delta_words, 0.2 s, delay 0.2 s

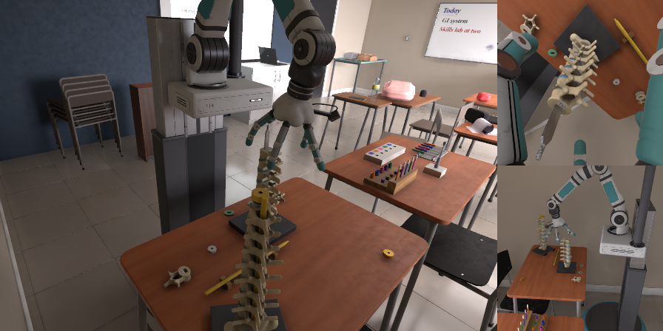R 100 291 701, -15 97 18, -83 -3 -55, 150, tips 0 -80 147, 112 -36 131, 49 68 147, -49 68 147, -112 -37 129. Base. Camera 574, 2 44 90, 100 -5 0

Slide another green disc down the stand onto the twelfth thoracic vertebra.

R left 1 up 11 away 6 tipaway 4 ccw 42 tipright 9 close 27t500509500i501500499m490486500r510486500l500500500 B500500500
